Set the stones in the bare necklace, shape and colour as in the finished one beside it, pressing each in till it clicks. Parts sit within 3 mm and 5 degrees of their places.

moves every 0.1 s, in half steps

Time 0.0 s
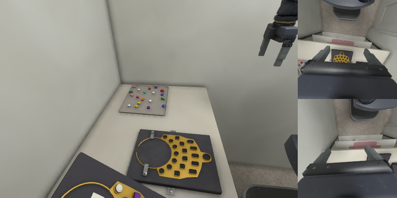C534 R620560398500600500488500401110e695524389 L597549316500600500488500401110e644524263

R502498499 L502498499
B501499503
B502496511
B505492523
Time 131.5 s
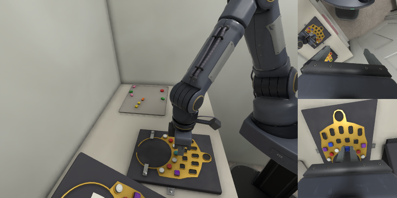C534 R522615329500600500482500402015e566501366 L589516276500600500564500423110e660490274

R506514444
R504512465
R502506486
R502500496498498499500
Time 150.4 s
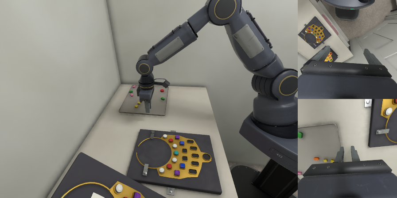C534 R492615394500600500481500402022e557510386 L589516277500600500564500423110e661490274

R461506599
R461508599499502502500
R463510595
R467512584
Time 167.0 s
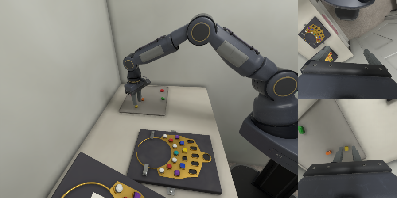C534 R477619415500600500440500420028e545526393 L589516277500600500564500423110e660491274

R486510524
R495506513
hold
R503498499500500500500
hold
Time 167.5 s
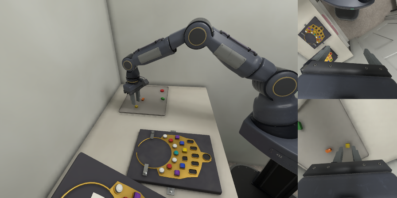C534 R476621417500600500439500421028e544529394 L589516276500600500564500423110e661491274

hold
R502510501500502500500
R502524501500504500500
R502526501
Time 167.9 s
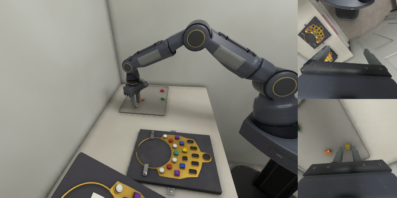C534 R476624417500600500438500422028e543531394 L589516277500600500564500423110e660491274

R502520501
R503512499
R503506499
hold
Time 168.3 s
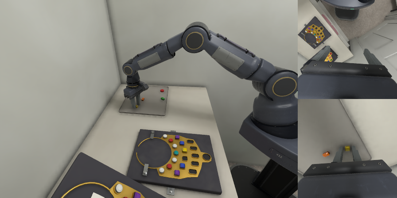C534 R476627417500600500438500422028e542533394 L589516277500600500564500423110e660491274

hold
R503496499500500500472
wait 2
R502498501
hold
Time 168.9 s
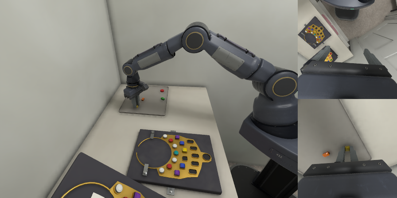C534 R476627417500600500438500422015e542533394 L589516276500600500564500423110e660491274

hold
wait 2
R503486499
R503472497
R515458480499498502500
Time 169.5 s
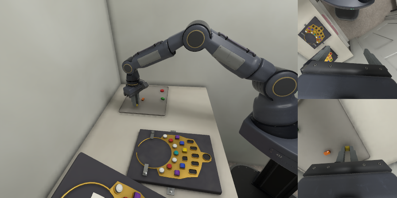C534 R476624416500600500438500422015e542531394 L589516277500600500564500423110e660491274

R528454458500496500500
R541456433500490500500
R551464415500484500500
R556474408500484500500
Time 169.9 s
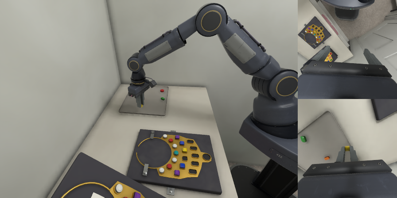C534 R485615401499600500445500417015e550518389 L589516276500600500564500423110e660491274

R556480407500484500500
R557484405500484500500
R558488407500484500500
R558490407499484497500
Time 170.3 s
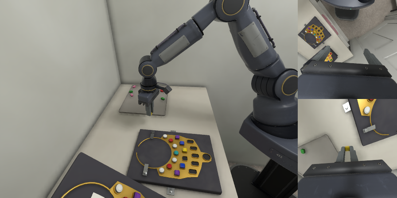C534 R497613381499600500455500411015e559507383 L589516276500600500564500423110e660491274

R557492405499484497500
R558494403500482500500
R558496403500482500500
R560498404500484500500
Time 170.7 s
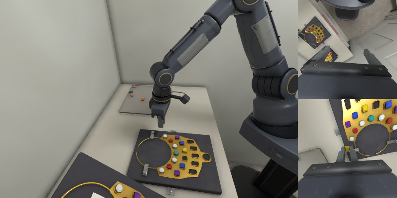C534 R509612360500600500467500406015e565502378 L589516276500600500564500423110e660491274

R557502405500484500500
R557506405500484500500
R556508406498484499500
R551512419498486499500
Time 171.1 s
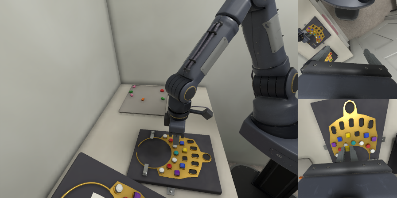C534 R521614339500600500479500402015e568500371 L589516276500600500564500423110e660491274

R540514434500488500500
R528514453500492500500
R519512471
R510508487
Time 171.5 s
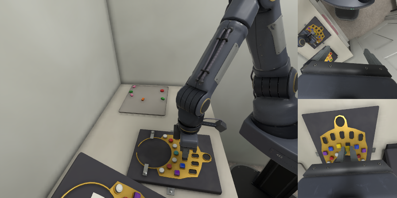C534 R526617330500600500483500401015e567501365 L589516276500600500564500423110e660491274

hold
hold
hold
R502508501
R502518501
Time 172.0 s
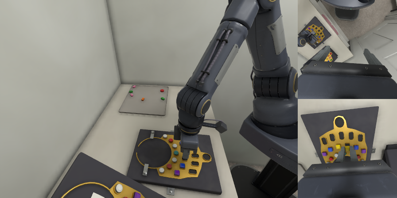C534 R526618330500600500483500401015e566501365 L589516276500600500564500423110e660491274

R504520502
R502516501
R502512501
R502506501499500502510
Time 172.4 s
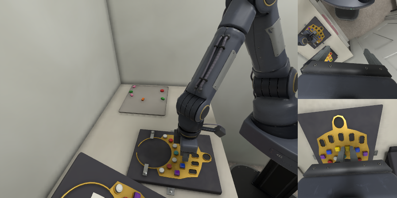C534 R526622330500600500483500401015e564503363 L589516276500600500564500423110e660491274

R502502501
hold
hold
hold
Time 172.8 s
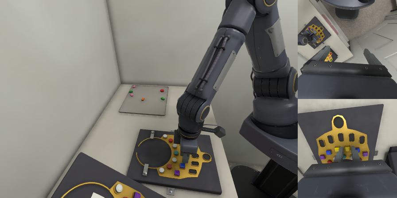C534 R526623330500600500483500401025e564503363 L589516276500600500564500423110e660491274

hold
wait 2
R502486501
R502476501500500500475
hold
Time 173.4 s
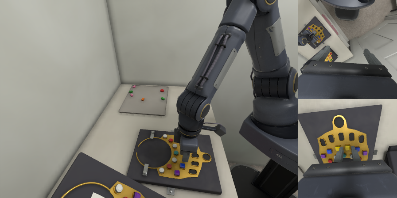C534 R526620330500600500483500401025e565502364 L589516276500600500564500423110e660491274

R503494499
hold
R502498501
hold
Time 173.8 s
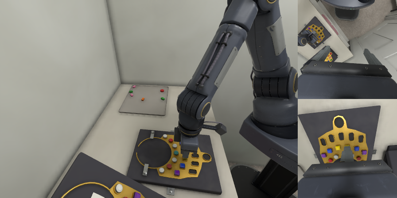C534 R526620330500600500483500401000e566502364 L589516276500600500564500423110e660491274

hold
R502504501
R502508501
R502508501
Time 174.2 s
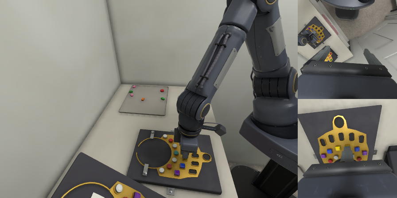C534 R526621330500600500483500401000e565502364 L589516276500600500564500423110e660491274

R502504501
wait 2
R503510499
R503518499
R502524501
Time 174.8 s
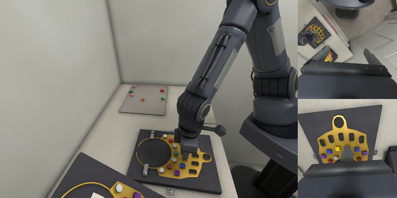C534 R526621330499600500483500401000e565502363 L590516276500600500564500423110e660491274

R502528501
R502530501
R502528501
R502516501
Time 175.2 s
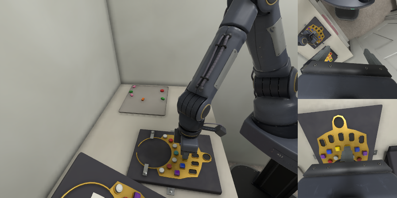C534 R526621330499600500483500401000e564503363 L590516276500600500564500423110e660491274

R502504501
R502500501
hold
hold
hold
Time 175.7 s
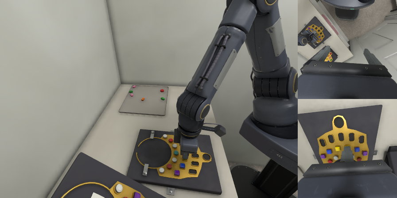C534 R526621330500600500483500401000e565503363 L589516276500600500564500423110e660491274

R502496501
R502492501500500500525
hold
hold
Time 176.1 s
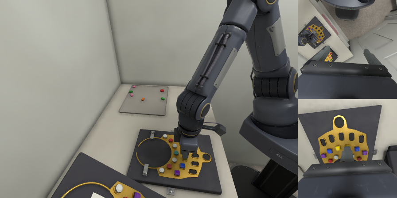C534 R526620330500600500483500401000e565502364 L589516276500600500564500423110e660491274

hold
hold
hold
hold
R502504501
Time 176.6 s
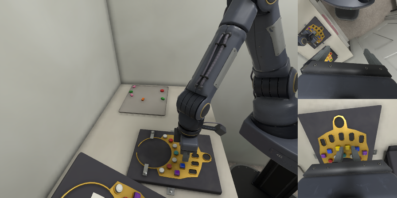C534 R526620330500600500483500401025e565502364 L589516276500600500564500423110e660491274

R502510501
R502510501
R503506499
hold
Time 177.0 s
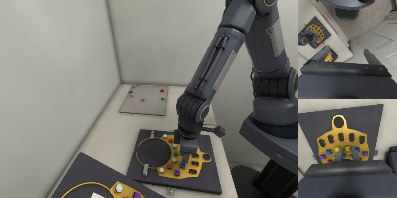C534 R526622330500600500483500401025e564503363 L589516276500600500564500423110e660491274

hold
R502498501500500500475
hold
hold
hold
